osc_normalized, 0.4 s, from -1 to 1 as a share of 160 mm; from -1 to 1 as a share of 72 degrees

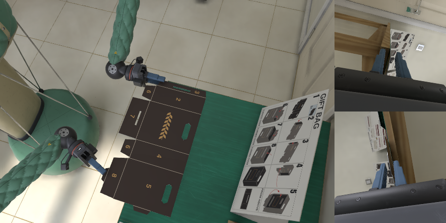R 597 -278 801, 91 -42 0, -1 0 -100, 17. L 703 144 801, 100 -3 0, 0 0 100, 24. Base. Camera 946 -469 1969, -15 38 -91, 96 27 -4

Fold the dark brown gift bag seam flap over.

[-0.002, 0.000, 0.000, -0.001, 0.003, -0.003, 1.00, 0.003, 0.001, 0.021, 0.023, 0.002, 0.000, 1.00, 0.000, 0.000, 0.000]
